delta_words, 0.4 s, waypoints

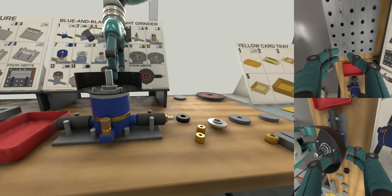R -86 22 294, 3 95 -32, -8 32 94, 16, tips 0 -17 146, 12 16 146, -12 16 146. L -479 -47 132, 0 100 0, 7 0 100, 19, tips 0 19 145, 12 -18 146, -12 -18 147. Base. Head -6 16. Camera 148, 0 27 96, 100 0 0

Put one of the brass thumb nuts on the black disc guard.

R right 13 up 60 near 6 tipaway 2 ccw 4 open 8t500496500i500504500m500504500 L open 1t500501500i500499500m500500500 B500500500
